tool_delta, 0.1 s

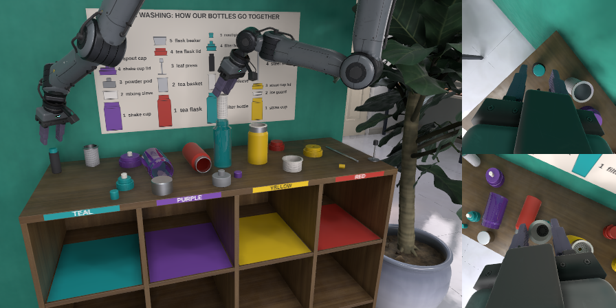R -35 175 1224, -44 83 34, 61 0 80, 44. L -626 325 1151, -34 91 24, 58 0 81, 43. Base. Camera 1354, 0 32 95, 100 0 0

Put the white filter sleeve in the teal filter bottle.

R495501509501501500490 L500500500 B500500500
